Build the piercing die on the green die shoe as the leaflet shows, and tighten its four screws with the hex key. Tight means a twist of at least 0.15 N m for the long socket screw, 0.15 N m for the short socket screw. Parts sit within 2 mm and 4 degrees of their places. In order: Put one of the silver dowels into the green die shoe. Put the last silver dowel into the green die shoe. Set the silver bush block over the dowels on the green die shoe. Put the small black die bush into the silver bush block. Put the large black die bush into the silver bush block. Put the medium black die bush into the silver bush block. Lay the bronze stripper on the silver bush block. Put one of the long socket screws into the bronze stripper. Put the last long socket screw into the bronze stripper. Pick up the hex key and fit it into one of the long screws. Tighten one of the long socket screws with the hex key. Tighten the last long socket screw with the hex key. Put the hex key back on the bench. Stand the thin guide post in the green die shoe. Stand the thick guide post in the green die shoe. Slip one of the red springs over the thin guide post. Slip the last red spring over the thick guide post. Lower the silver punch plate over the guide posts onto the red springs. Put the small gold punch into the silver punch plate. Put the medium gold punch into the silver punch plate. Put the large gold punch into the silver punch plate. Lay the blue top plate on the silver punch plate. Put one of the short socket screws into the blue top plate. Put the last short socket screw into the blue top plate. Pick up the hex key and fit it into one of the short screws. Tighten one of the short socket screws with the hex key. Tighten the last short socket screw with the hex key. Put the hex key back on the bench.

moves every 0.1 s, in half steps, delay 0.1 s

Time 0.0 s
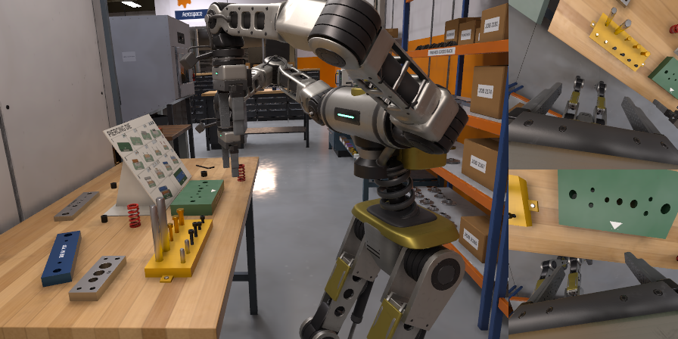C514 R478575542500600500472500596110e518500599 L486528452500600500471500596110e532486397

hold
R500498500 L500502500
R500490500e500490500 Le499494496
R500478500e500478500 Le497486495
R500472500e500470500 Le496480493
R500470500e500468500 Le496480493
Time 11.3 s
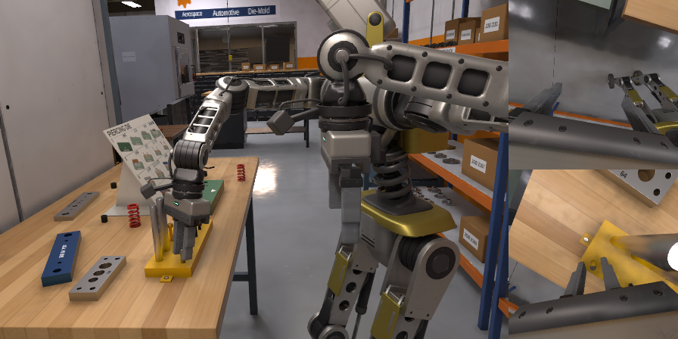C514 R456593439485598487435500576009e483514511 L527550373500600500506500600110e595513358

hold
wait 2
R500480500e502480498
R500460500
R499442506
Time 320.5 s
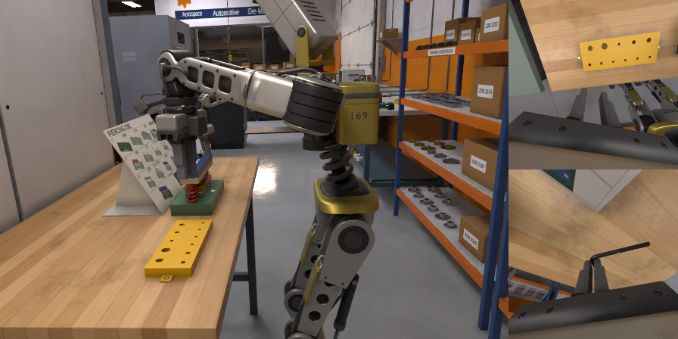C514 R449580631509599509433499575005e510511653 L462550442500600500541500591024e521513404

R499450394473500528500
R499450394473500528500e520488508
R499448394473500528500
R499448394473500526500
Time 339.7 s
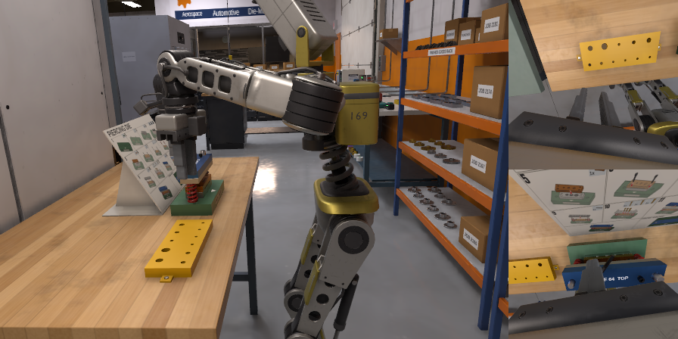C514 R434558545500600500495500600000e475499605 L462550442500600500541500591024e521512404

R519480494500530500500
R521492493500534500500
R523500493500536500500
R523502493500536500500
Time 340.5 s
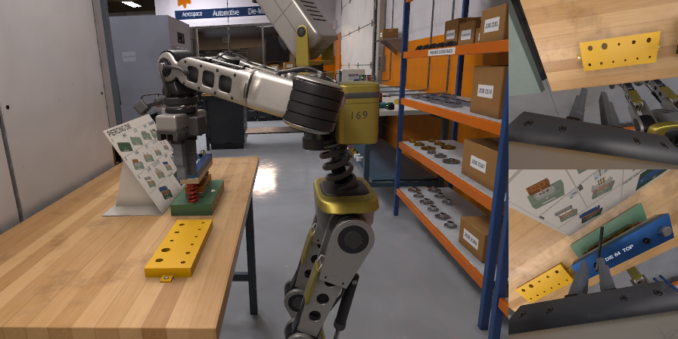C514 R443556542500600500543500590018e476494606 L462550442500600500541500591024e521512404

R519502494500532498500e506486499
R517502494500528498500
R513500495500522500500
R512502497500516500500
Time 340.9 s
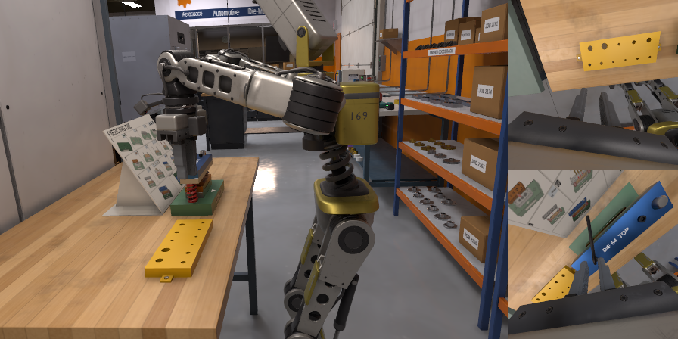C514 R447556541500600500562500578018e477492606 L462550442500600500541500591024e521512404

hold
hold
hold
hold
hold
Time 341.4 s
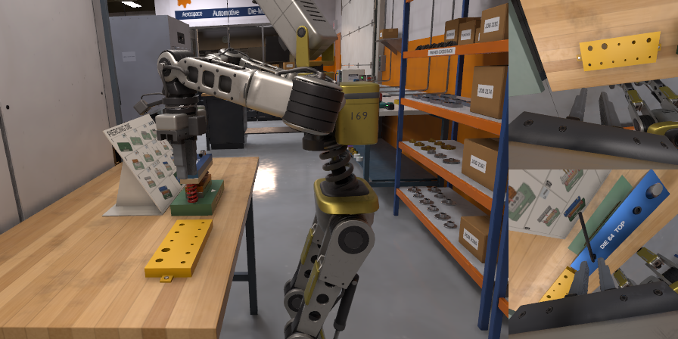C514 R448556541500600500566500575018e477492606 L462550442500600500541500591024e521512404

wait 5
R498512500500498500500
R498526500500496500500
R498532500
R500528500
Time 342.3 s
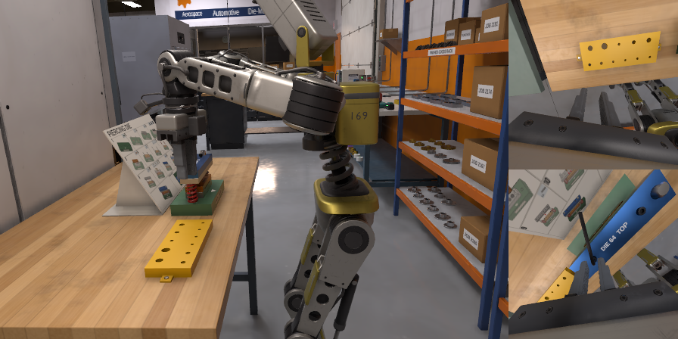C514 R447561541500600500565500576018e477494606 L462550442500600500541500591024e521512404

R500516500
hold
hold
R500500500500500500482
hold
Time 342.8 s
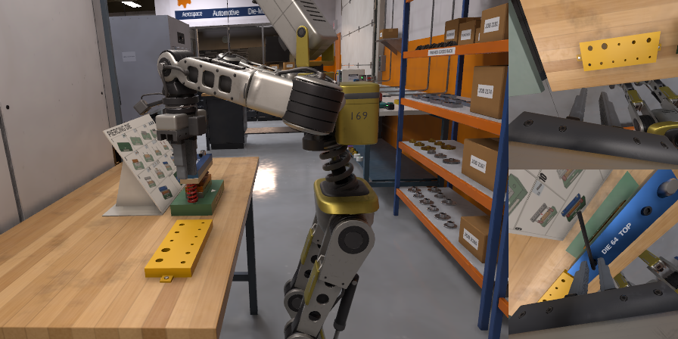C514 R447563541500600500565500576018e476495606 L462550442500600500541500591024e521512404

hold
hold
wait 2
R501478504500496500500
R502458510500492502500
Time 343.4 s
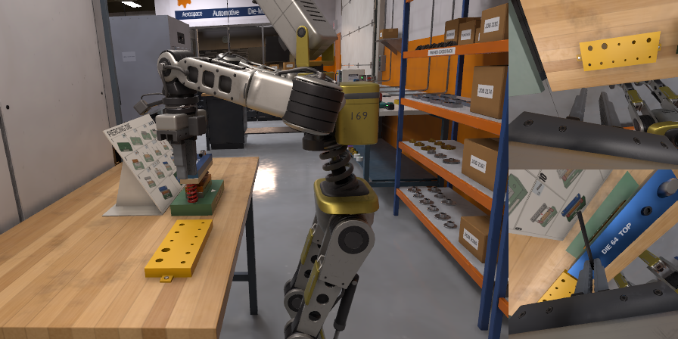C514 R447562541500600500564500577005e476495606 L462550442500600500541500591024e521512404

R501454524500482502500
R503474534500470502500
R501486541500464502500
R504494544501462504500e517496539
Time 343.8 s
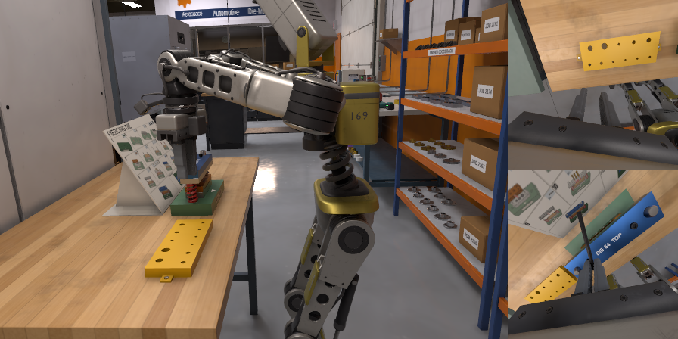C514 R448555548498600500548501588005e479493613 L462550442500600500541500591024e521512404

R504496544501462504500
R504496544503462503500
R503498542503462503500
R503498542501460504500
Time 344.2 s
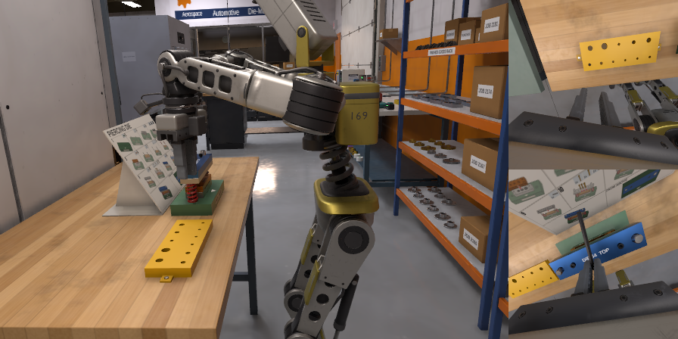C514 R449554557495600500521501598005e483493621 L462550442500600500541500591024e521512404

R504496544500460502500
R504498544500462502500
R503502540501466504500
R503506534503468503500
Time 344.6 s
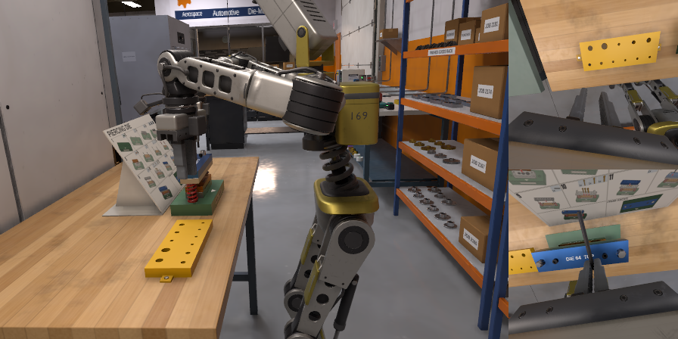C514 R449554566493600499492501600005e488496630 L462550442500600500541500591024e521512404

R501518524502476502500e513506520
R501528516500486500500
R500520508
hold
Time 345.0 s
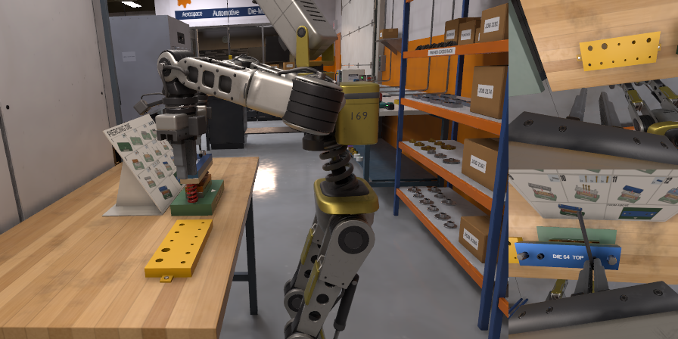C514 R450558570492600498480500598005e490498634 L462550442500600500541500591024e521512404

hold
hold
R502506498500498502500
R502510498
R500510498500498500500
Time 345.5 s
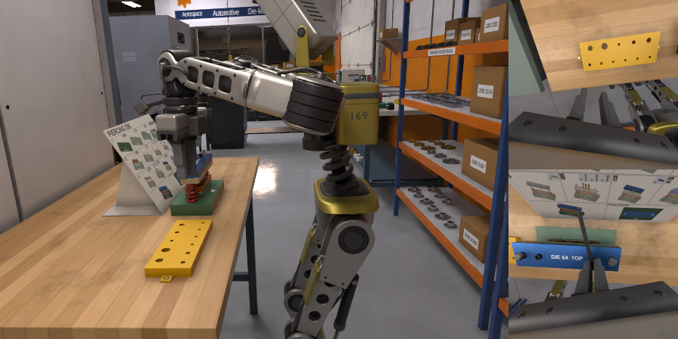C514 R450559570492600498479500598005e490498634 L462550442500600500541500591024e521512404

R498506498
R498504500
R498502500
R500502500
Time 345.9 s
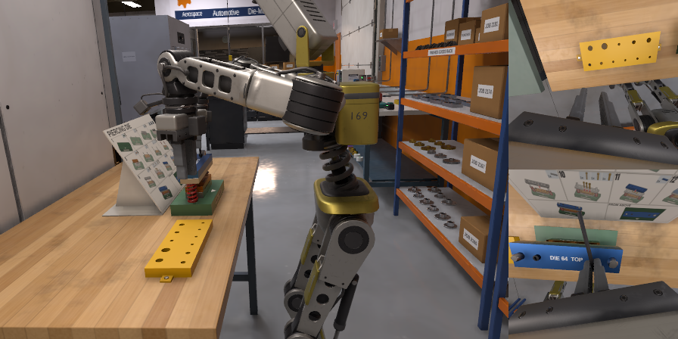C514 R449560570492600498479500598005e489499633 L462550442500600500541500591024e521512404

hold
R502502498
hold
R502502500
hold
R500502502
hold
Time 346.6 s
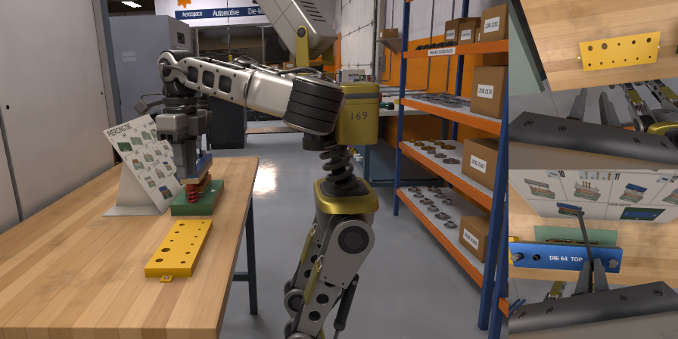C514 R450560570492600498479500598005e489499634 L462550442500600500541500591024e521512404

R500502500500504500500
R500502500502508500500
R500504498500502500500
R500504498500494500500
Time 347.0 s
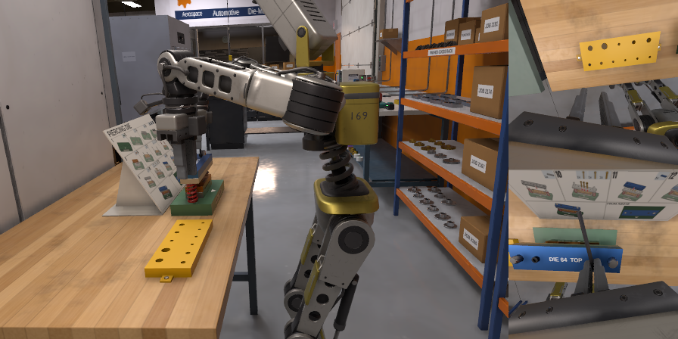C514 R450561570492600499481499598005e489499633 L462550442500600500541500591024e521512404

hold
hold
R500500500500500500513
hold
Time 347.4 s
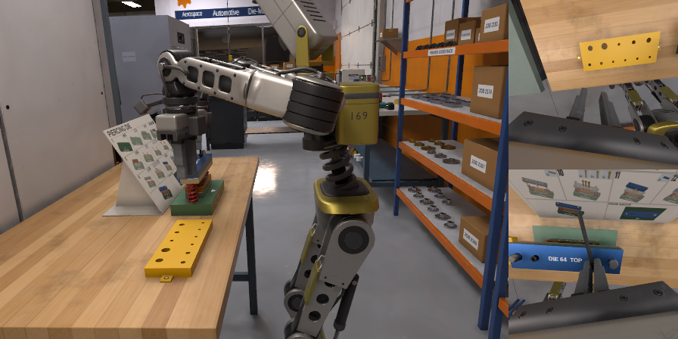C514 R450561570492600499479499598017e489499633 L462550442500600500541500591024e521512404

hold
hold
R500498500
R502480500
R502464500500498500500
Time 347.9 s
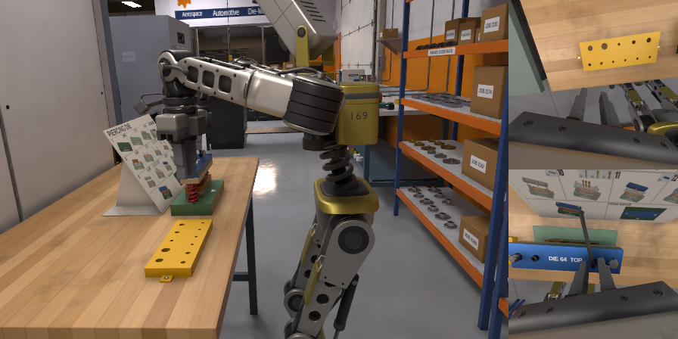C514 R450560570492600499479499598018e489498633 L462550442500600500541500591024e521512404

R500466498500490498500
R497480495502480498482
R494490489502470498500
R493496487502464498500
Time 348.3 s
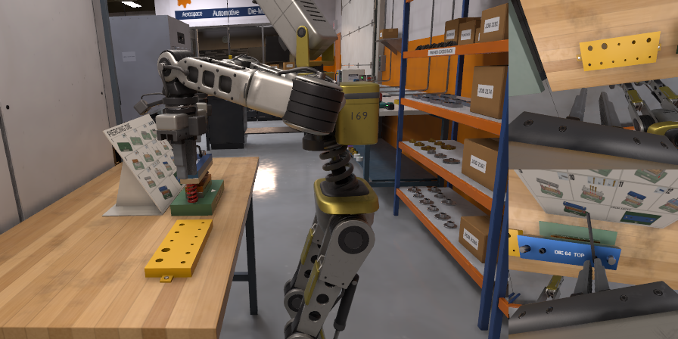C514 R449555569493600498465499594000e489497632 L462550442500600500541500591024e521512404

R493498487501462496500e488498484
R491498488503462495500
R489498488503462497500
R491498488502462498500
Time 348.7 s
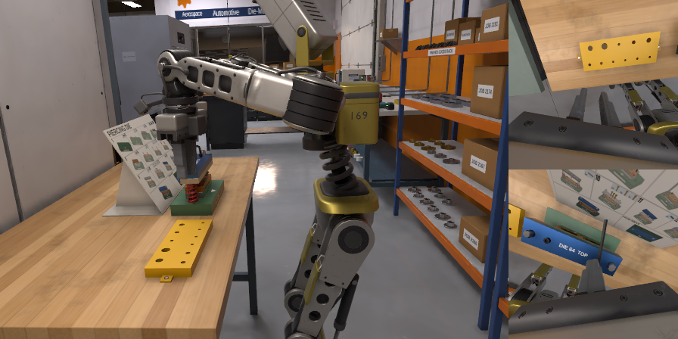C514 R447554566497600499440499580000e486497629 L462550442500600500541500591024e521512404

R491498488502464498500
R491500488502464498500
R493510487502464498500
R494522491503470497500
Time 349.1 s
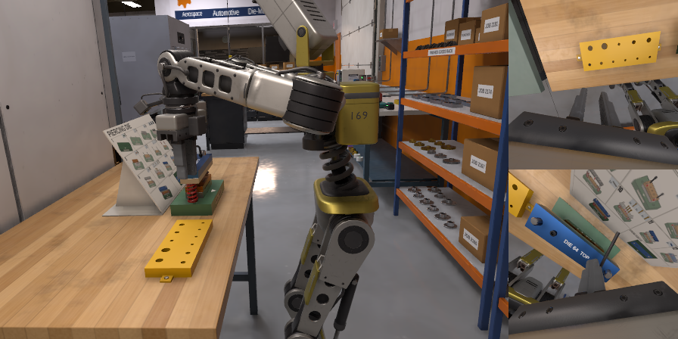C514 R446555563499600499421500561000e483499626 L462550442500600500541500591024e521512404

R495532495502482498500
R498538498e495512497
R500526500500498500500
hold
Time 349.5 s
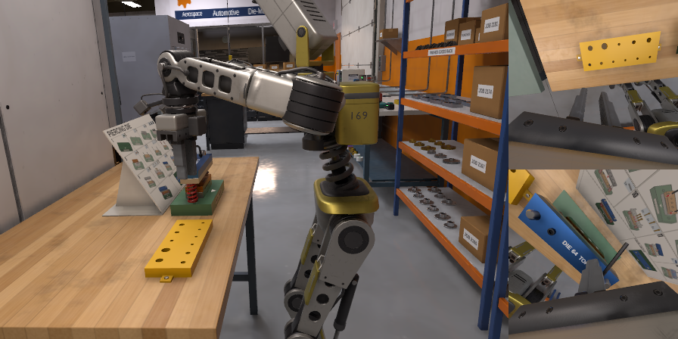C514 R445561563500600500416500554000e482501624 L462550442500600500541500591024e521512404

hold
hold
R492500510
R482500520
R483500533
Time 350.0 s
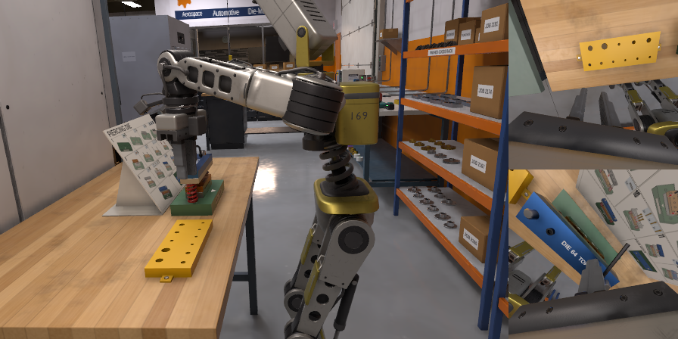C514 R444561564500600500416500554000e482502625 L462550442500600500541500591024e521512404

R486500540
R498500548
R509500551
R525500548
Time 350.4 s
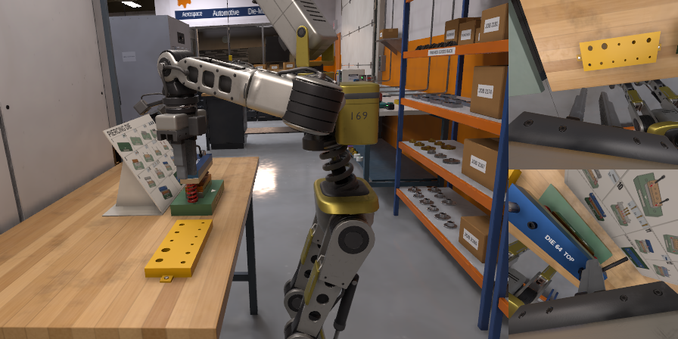C514 R442561573500600500416500554000e486503631 L462550442500600500541500591024e521512404

R537500539
R548500524e532492534
R553500509
R554500492
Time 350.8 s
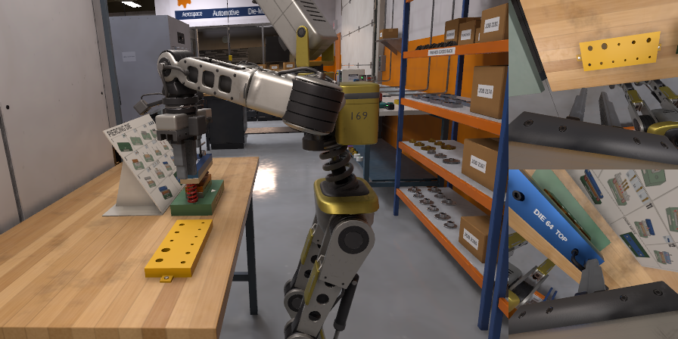C514 R451561580500600500416500554000e493502639 L462550442500600500541500591024e521512404

R548500477
R537500463
R526500451
R511500446
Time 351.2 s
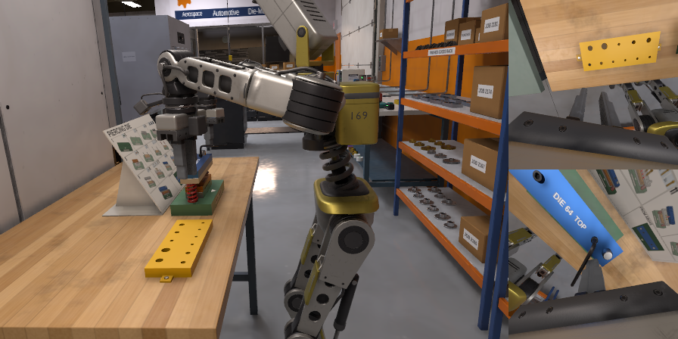C514 R460561574500600500416500554000e492501637 L462550442500600500541500591024e521512404

R494500446
R477500450
R462502459
R453502473e478494466
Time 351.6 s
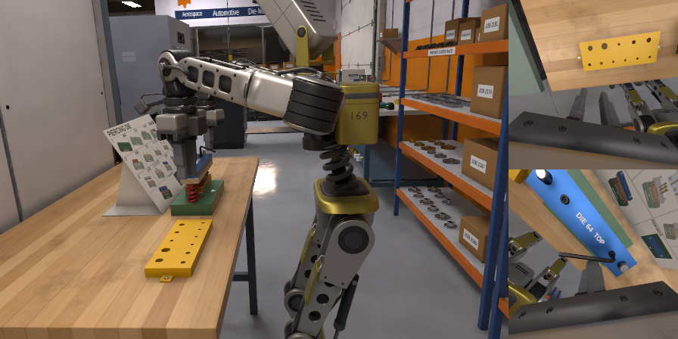C514 R457561563500600500416500554000e485501628 L462550442500600500541500591024e521512404

R446500489e484498473
R446498506e491504486
R451500521
R461500537
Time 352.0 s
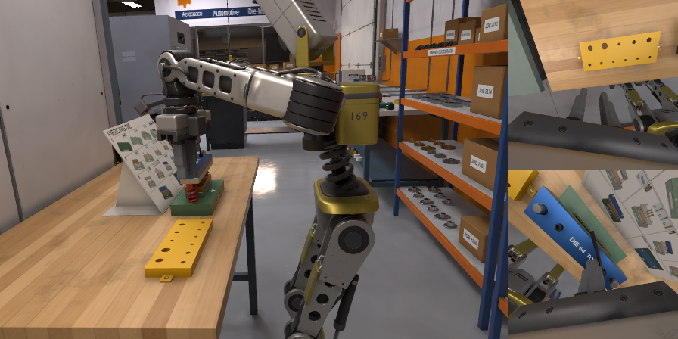C514 R446561562501600500416500554000e482502624 L462550442500600500541500591024e521512404

R472500547
R487500554
R504502554
R521502549
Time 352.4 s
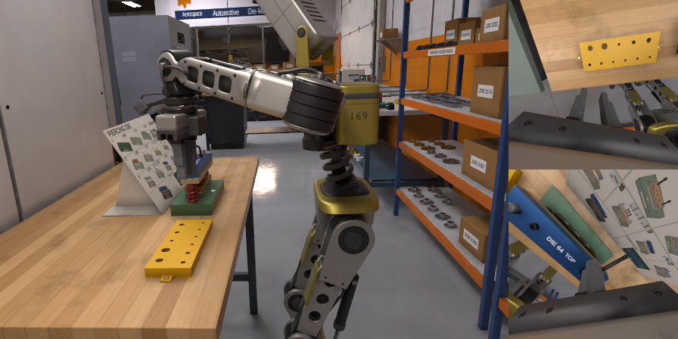C514 R442562572500600500416500554000e486503631 L462550442500600500541500591024e521512404

R534500542
R545498529e532494536
R552500513e529492530
R554500496
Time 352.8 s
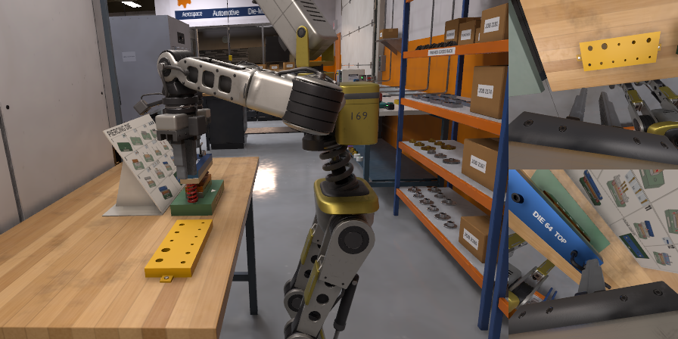C514 R450562580500600500416500554000e493503639 L462550442500600500541500591024e521512404

R551500481
R542500466
R531500454
R515500448
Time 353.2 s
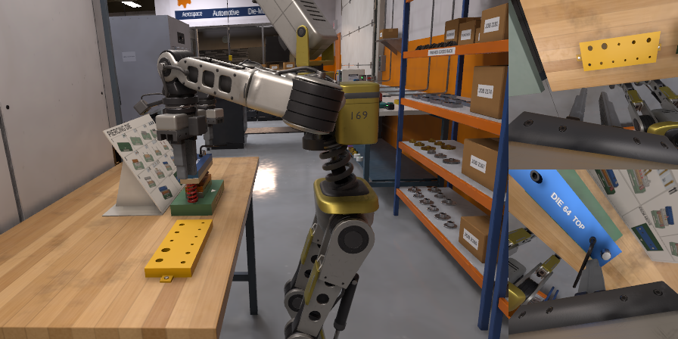C514 R460562575500600500416500554000e492502638 L462550442500600500541500591024e521512404

R498502445
R481502449
R466500456e470492455
R454500469
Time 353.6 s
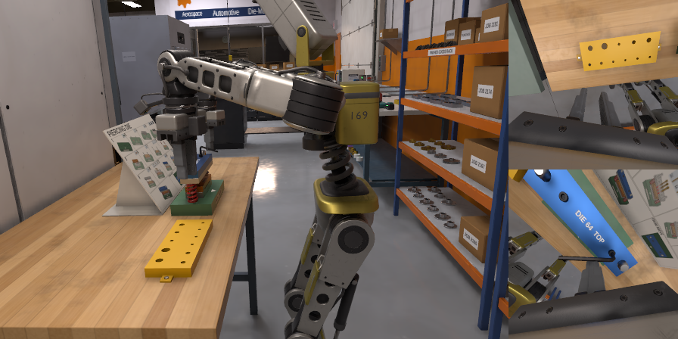C514 R458562564500600500416500554000e485501629 L462550442500600500541500591024e521512404

R448498485
R447500503
R449500518
R458500532
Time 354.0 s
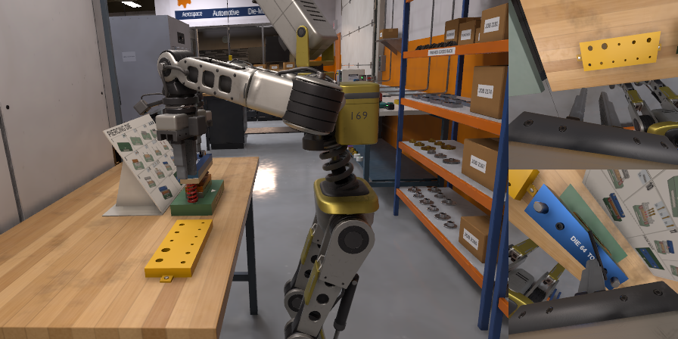C514 R447562562501600500416500554000e482502625 L462550442500600500541500591024e521512404

R469500544
R483500553
R498500554
R517500549e529496539
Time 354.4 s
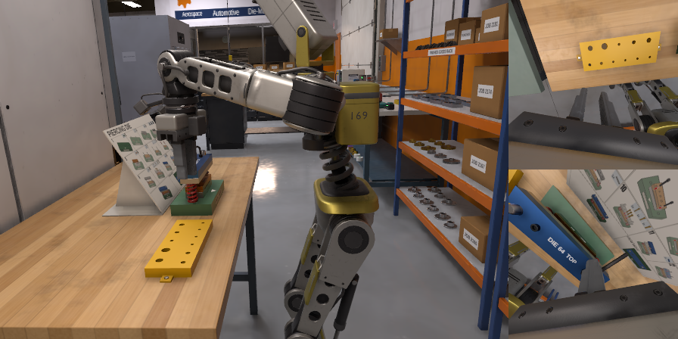C514 R442562572500600500416500554000e485503630 L462550442500600500541500591024e521512404

R532500544
R544500533
R551502519
R553500501
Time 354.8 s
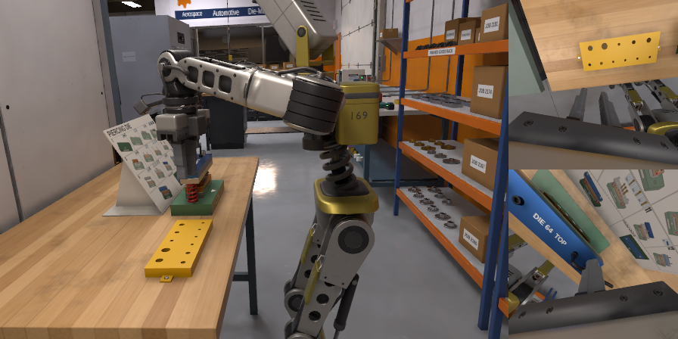C514 R449562580500600500416500554000e493503639 L462550442500600500541500591024e521512404

R552500484
R545500470
R534500458
R517500449e475486469
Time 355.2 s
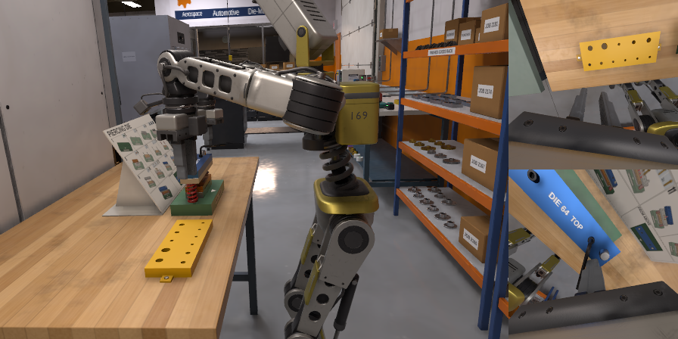C514 R459562576500600500416500554000e493503638 L462550442500600500541500591024e521512404

R504500444
R486500448
R471500453
R458500466
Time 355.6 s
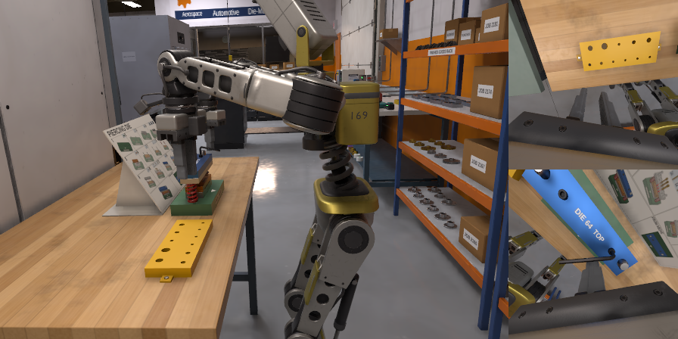C514 R459562564500600500416500554000e485501629 L462550442500600500541500591024e521512404

R453500480
R469500490
R489500496
hold
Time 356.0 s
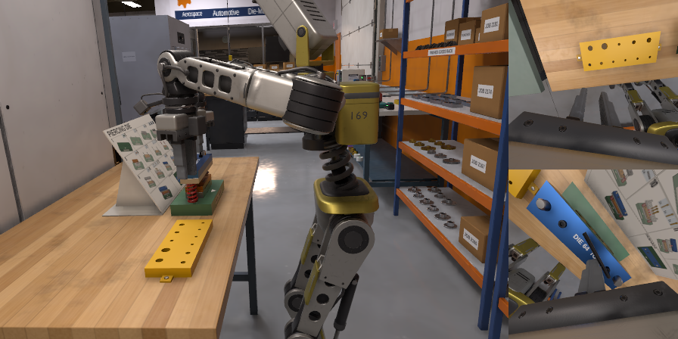C514 R451562560501600500416500554000e482502625 L462550442500600500541500591024e521512404

hold
hold
hold
hold
